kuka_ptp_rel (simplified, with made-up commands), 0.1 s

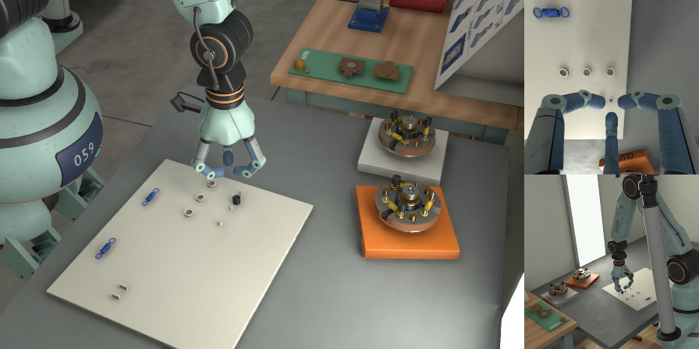R joints 2 24 127 0 21 -55, 361 -12 54, 0 -1 -100, 60 80 -1, 20, tips 0 -18 132, 16 9 133, -15 9 132. Torso joints 272. Base. Camera 657 -699 717, -24 70 -67, 95 32 0

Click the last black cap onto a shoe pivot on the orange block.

PTP_REL {A1 -0.29, A2 -0.23, A3 0.33, A4 -0.37, A5 -0.20, A6 0.63}
GRIP(20.0)
SET_base({forward 7.5, left -8.2, turn_left 0.00})
